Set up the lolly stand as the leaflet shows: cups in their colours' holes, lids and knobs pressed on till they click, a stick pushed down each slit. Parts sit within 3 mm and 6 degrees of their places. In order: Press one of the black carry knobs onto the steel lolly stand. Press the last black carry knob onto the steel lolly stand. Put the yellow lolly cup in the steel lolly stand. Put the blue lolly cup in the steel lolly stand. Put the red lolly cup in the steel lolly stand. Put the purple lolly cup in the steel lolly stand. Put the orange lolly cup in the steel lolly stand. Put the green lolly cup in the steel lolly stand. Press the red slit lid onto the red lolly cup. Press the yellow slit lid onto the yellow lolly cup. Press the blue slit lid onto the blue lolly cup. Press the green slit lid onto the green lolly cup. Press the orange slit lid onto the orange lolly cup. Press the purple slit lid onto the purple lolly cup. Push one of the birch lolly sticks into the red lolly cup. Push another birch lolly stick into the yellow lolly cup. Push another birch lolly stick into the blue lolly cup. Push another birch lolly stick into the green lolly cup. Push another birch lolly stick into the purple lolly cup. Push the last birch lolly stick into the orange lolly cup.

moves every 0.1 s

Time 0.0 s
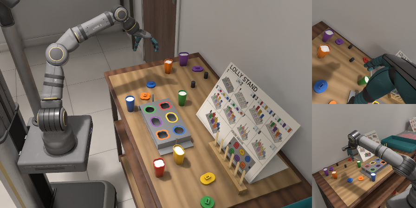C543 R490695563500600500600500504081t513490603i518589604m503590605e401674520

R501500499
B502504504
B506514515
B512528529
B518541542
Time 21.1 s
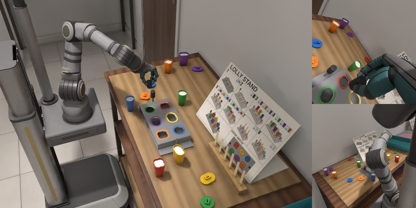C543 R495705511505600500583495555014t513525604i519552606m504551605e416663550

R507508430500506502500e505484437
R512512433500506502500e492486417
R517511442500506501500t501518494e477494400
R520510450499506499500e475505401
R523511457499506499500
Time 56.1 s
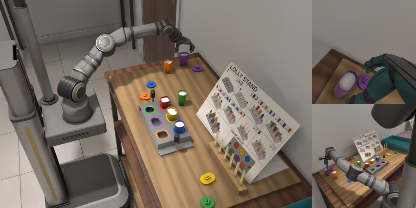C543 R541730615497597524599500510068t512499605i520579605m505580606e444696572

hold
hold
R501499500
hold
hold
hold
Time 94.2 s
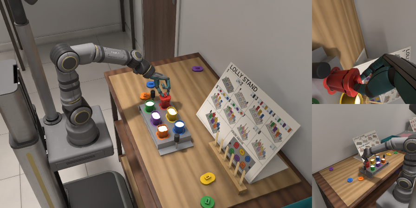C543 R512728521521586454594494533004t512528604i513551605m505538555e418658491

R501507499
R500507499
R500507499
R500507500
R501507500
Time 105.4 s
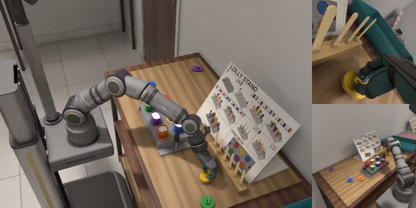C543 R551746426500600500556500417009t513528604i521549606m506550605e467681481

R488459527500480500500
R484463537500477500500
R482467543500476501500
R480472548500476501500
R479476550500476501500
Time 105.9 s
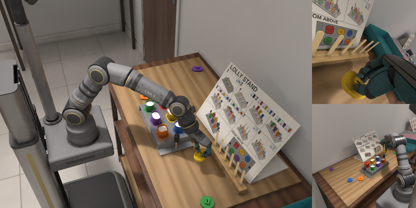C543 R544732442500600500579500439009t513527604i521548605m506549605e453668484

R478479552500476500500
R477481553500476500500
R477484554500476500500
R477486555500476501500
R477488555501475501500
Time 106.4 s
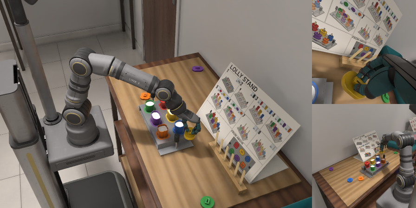C543 R535725464501600499595499469009t513527604i521548605m506549605e436661487

R477490555501475501500
R477492554501475500500
R478494553501476500500
R479496552501476501500
R480498550501476501500
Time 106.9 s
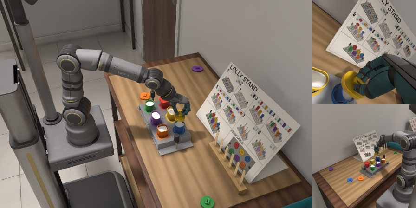C543 R526722486501600500600499503009t512527604i521548605m506549605e425658490

R481501546500476501500
R482504542500476500500
R486508533500478500500
R491511523501481500500
R495509513501488500500
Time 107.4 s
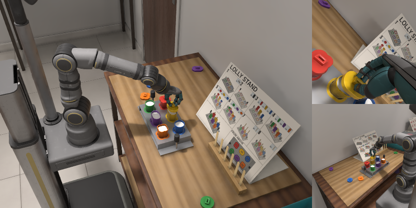C543 R520725500501600500594499533009t512527604i521548605m506549605e420658490

hold
R500502501500498500500t503515496
hold
hold
hold
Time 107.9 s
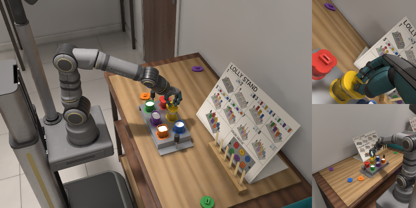C543 R520726501501600500593499537009t513527605i521548605m506549605e421658490

hold
hold
R500502500501501500500
R500504499501502500500
R501506499
R501507499
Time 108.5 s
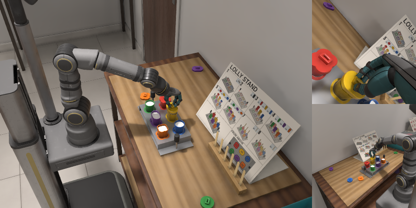C543 R520727501501600501594499535009t513527605i521548605m506549605e421658490

R501507500
R500507500
R500507500
R501507500
R501508500
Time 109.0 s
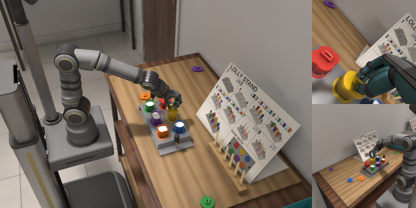C543 R520730501501600501594499535009t513527605i521548605m506549605e422658490

R501508500
R500507500
R500506500
R500506500
R500507500
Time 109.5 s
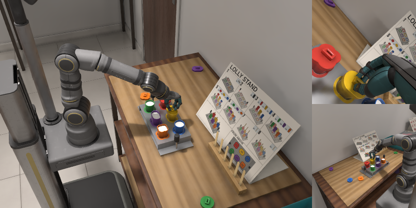C543 R520732501502600501594498535009t513527605i521548605m506549605e422658490

hold
R501507500
hold
R501500500500500500500
hold
hold
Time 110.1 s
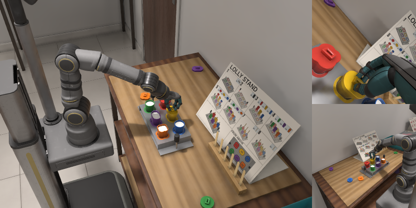C543 R520732501501600501594499535009t513527605i521548605m506549605e423658490

hold
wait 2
R500500500500500501500
R500499500
hold
Rt502516494
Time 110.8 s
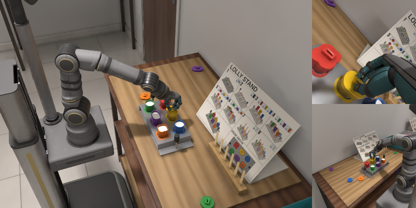C543 R520732501501600501594499535009t513527605i521548605m506549605e422658490

hold
hold
Rt501508498i499496499m500497499
Rt500500501i500499500m500499500
Rt500499500i500501500m500501500
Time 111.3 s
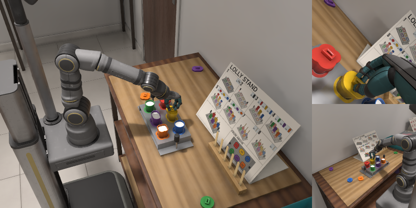C543 R520731501501600501594499535011t513526605i521549606m506550605e422658490

Rt500499500i500501500m500502500
Rt500498499i500502499m500502499
Rt500498500i500503500m500503500
Rt500492500i500510500m500508500
Rt500494500m500508500
Ri499506500
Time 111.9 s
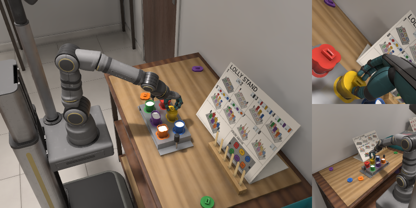C543 R520731501501600501594499535026t513519605i521558605m506558605e422658490

hold
hold
hold
R500496500500499500500
R500488501500498500500
R498482507500493500500
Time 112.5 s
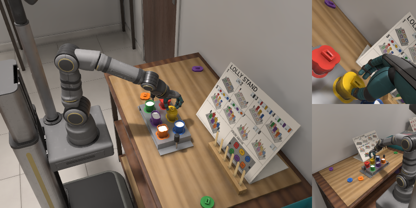C543 R520729501501600501593499536029t513518605i520560605m506560605e422658490

R495482517500487500500
R490486529500481500500
R487491540500478500500
R484496547500476500500
R482500552500476500500
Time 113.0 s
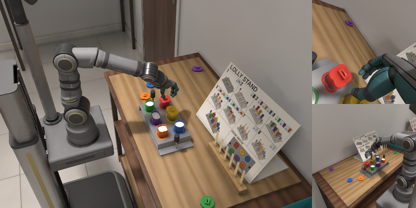C543 R515725515501600500580499560029t513518605i520560605m506560605e420658490

R481503555501476500500
R480506557501476501500
R480508558500475501500
R480509558500475500500
R480511558500476500500
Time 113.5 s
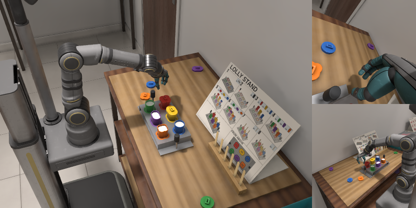C543 R507728539501600500555499584029t513518605i520560605m506560605e423658492

R480513558501476500500
R480515557500476500500
R481517556500476500500
R482519553500476500500
R483522550501476500500
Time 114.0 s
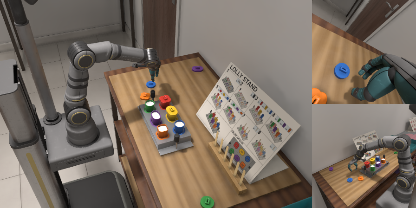C543 R500734562500600500523500597029t513518605i520560605m506560605e432660497

R485524543501477500500
R489525532501479500500
R493521520500484500500
R497513510
hold
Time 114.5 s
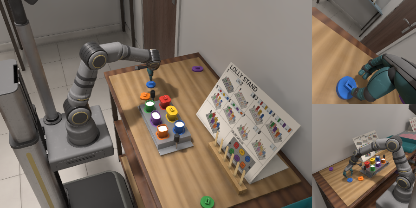C543 R496743573500600500500500600029t513518605i520560605m506560605e442664503

R500501500501499500500
hold
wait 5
R501499499
hold
hold
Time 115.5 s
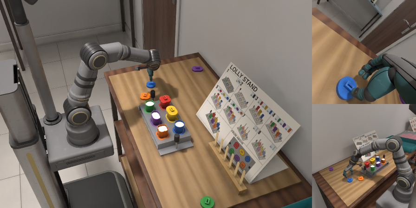C543 R496743573500600501499499600029t513518605i520560605m506560605e443664503

R501508499499500500500t500506500i500494500m499496500
R500516499
R500521499i500494500m500496500
R500520499t500505500i500494500m500496500
R500515499t500504500i500494500m500496500
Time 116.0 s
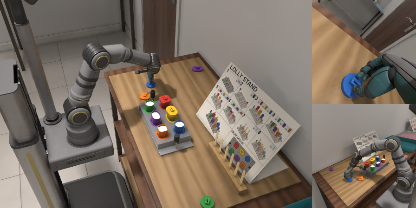C543 R496749572500600500499500600015t513525605i520552606m505554605e445665503

R500510499t500504500i500494500m500496500
R500505500t500505500i500494500m500496501
Rt500500499i500499499m500496500
Rm500495500
R500499499t500503500i499496499m500499500
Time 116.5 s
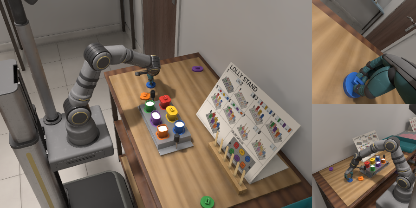C543 R496751573500600500499500600012t513525604i520549605m505549606e446666504

R501486497500503501500t501510498i499493499m500498499
R503471493500506500500t501516495i498490497m500496497
R507458482500511500500t502520493i498489496m499492496
R511452470500516500500t502518494
R515454457500519500500t503518494
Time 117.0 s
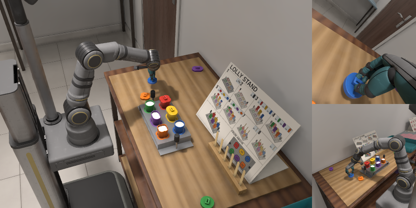C543 R498738566500600500512500599009t512527605i521548606m505550605e439662500

R518459450500521500500
R520466444500521500500
R521471442500521501500
R522475440500521500500
R522478438500521500500
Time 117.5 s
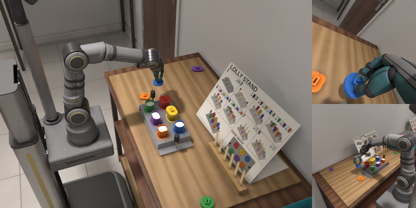C543 R506725543500600500541499591009t512527605i521548606m505549605e427659494

R522482437499521500500
R522484437499520500500
R523487437499520500500
R523489436500521500500
R523492436500521500500
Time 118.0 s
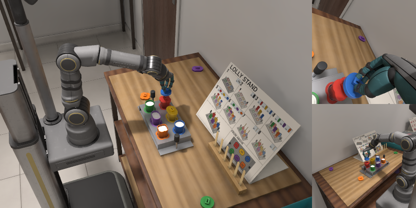C543 R514719517500600500566500575009t512527605i521548606m505549605e423658491

R523494435500522500500
R523498435499522500500
R523501436499523500500
R522507439499523500500
R521512444500523500500
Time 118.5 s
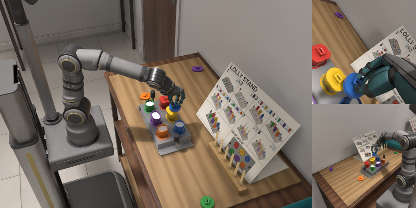C543 R522718494500600500584500554009t512527605i521548606m505549605e426659489

R516519455500521500500t504518494
R512523468500518500500
R506518482499512500500
R503511492
hold
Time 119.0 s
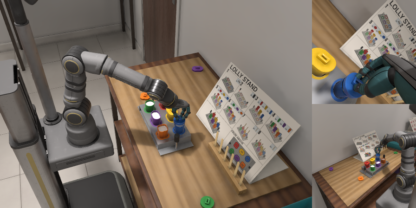C543 R527726480500600500594500533009t513527605i521548606m505549605e430659488

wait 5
R501500501
hold
hold
hold
R500500500501500500500
R500502500503501500500
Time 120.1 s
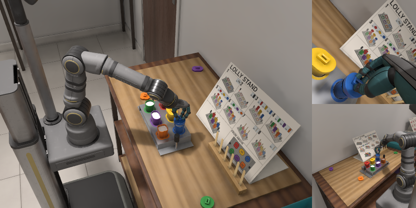C543 R527726481500600500594500533009t513527605i521548606m505549605e430659488

R501504500504502499500
R501506500504502500500
R501507500
R501507500
R501507499t504518494i497489496
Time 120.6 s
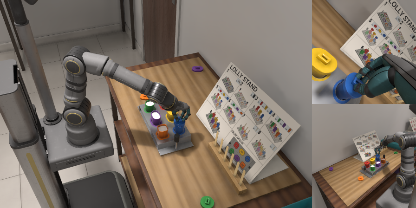C543 R527728481500600504595499531009t513527605i521548606m505549605e431659488

R501506499
R500506500
R500507500
R500507500
R500507500
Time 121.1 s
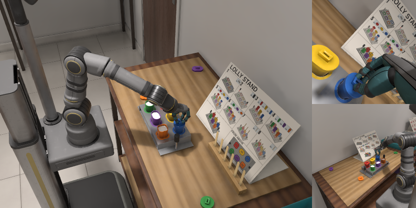C543 R527731481500600504595499531009t513527605i521548606m505549605e432660488

R501507500
R500506500
R500507500
hold
hold
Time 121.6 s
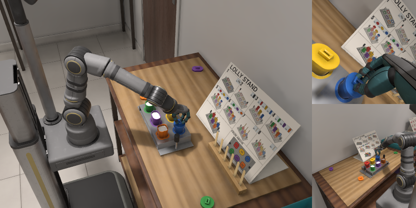C543 R527732481501600504595498531009t513527605i521548606m505549605e432660488

R500507501
hold
hold
R501500500
hold
R501500500500500500500
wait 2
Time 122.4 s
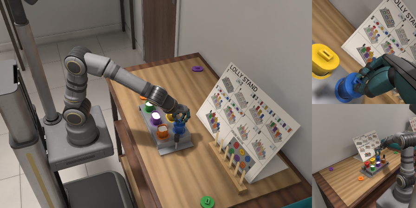C543 R527732481501600504595498531009t513527605i521548606m505549605e432660488

hold
hold
R500500501
Rt502519493i497488495m500494497
hold
R501500500
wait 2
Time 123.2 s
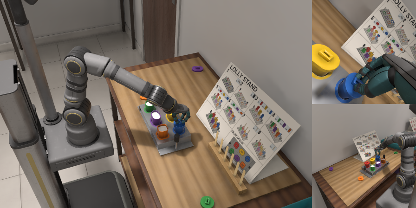C543 R527731481501600504595498531009t512527605i521547606m505549605e432660488

hold
Rt503514496i497492497m500495498
Rt501505499i499497499m500498499
Rt500499500i500501500m500501500
Rt500499500m500501500
R500500500t500498500i500502500m500502500
Rt500498500i500502500m500502500
Rt500495500i500507500m500505500
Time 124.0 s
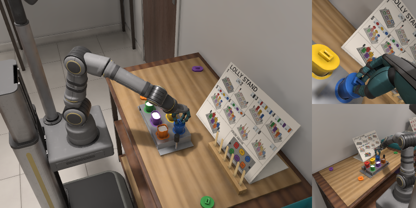C543 R527731481501600504595498531015t512524605i521550606m505552605e432660488

Rt501492500i500511500m500509500
Rt501495500i499509500m500507500
Ri499505499
hold
hold
hold
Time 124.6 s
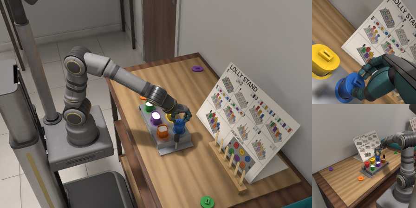C543 R527731481501600504595498531030t513518605i520560605m505560605e432660488

hold
R501499499
R501493498500501500500
R502487493500503500500
R506486478499508500500
R511491460499512500500
R516497444499514501500
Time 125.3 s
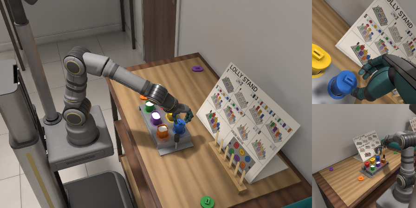C543 R528728475501600503597498524030t513518605i520560605m505560605e432660488

R518501437499514501500
R518503433499514500500
R518505433499514500500
R518506432499514500500
R519507433499513500500
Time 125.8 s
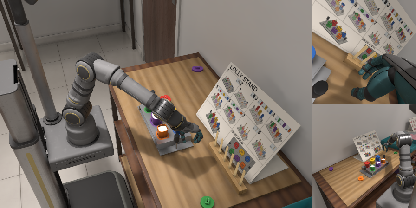C543 R535729448500600502600499505030t513518605i520560605m505560605e444664482

R518508433499513500500
R518510434499513500500
R518512434499513500500
R518514434499514500500
R518517435499514499500
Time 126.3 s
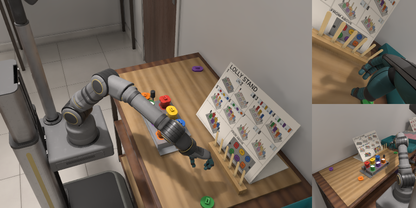C543 R542733421500600502599500486030t513518605i520560605m505560605e458675472

R517520437498514500500
R515524446498514500500
R512527459499513500500
R508521476499509499500
hold
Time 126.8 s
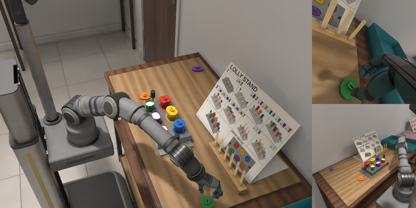C543 R547742400499600501595501468030t513518605i520560605m505560605e466691460

R502503496
hold
hold
hold
R500507501500501500500t500504499m500499499
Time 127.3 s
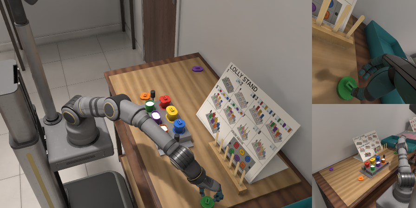C543 R548743399500600500594500467030t513518605i520560605m505560605e467692460

R500514501500502500500t500509499i500498500m500497499
R500520501t500502500m500498500
R500519501t500503499m500499500
R499515501t500498500i500499500
R500510500t500498500i500499500
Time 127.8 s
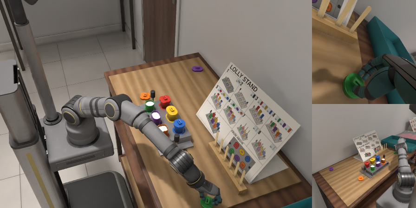C543 R548750399500600500594500465023t513523604i520558605m505558605e467692460

hold
hold
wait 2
Rt500504500i500496500m500496500
hold
Rt500504500i500495500m500496500
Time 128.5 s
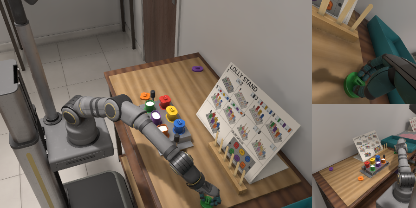C543 R548751399500600500594500465019t513524604i520555605m505555605e467693460

Rt500504500i500495500m500496500
Ri500495500m500496500
Rt500504500i500495500m500496500
R500500501t500499500i499500500m500496500
Rt500502499i499498499m500499500
